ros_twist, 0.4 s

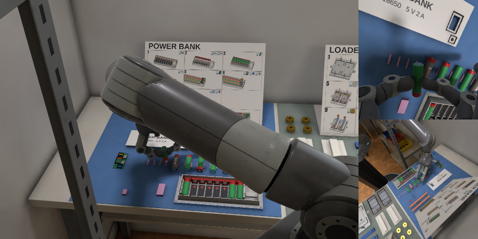R 683 -78 51, -8 -15 -99, -48 -86 17, 11, tips 0 -19 158, 30 108 169, 0 15 160, -30 109 169. Base. Camera -150 449 860, 67 -47 -57, -60 -79 -5

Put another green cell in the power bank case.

twist: {linear: {x: -0.095, y: 0.005, z: 0.006}, angular: {x: -0.03, y: -0.01, z: 1.86}}
gripper: {position: 0.000}
thumb: {thumb_x: 0.000, thumb_y: 0.000, thumb_z: 0.000}
index: {index_x: 0.000, index_y: 0.000, index_z: 0.000}
middle: {middle_x: 0.000, middle_y: 0.000, middle_z: 0.000}
ring: {ring_x: 0.000, ring_y: 0.000, ring_z: 0.000}
cmd_vel: {linear: {x: 0.000, y: 0.000}, angular: {z: 0.000}}
